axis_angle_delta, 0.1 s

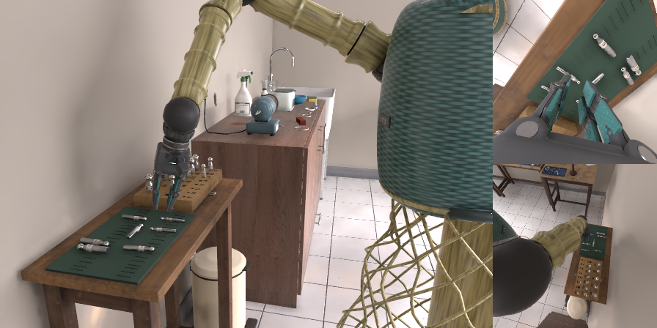R 755 -35 101, 26 -9 -96, 96 13 24, 25. Camera 631 941 510, -9 -95 -31, -100 9 0

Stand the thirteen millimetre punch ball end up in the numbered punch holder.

position: 0.7 2.0 -0.2; rotation: -0.11 0.31 0.94 15.9
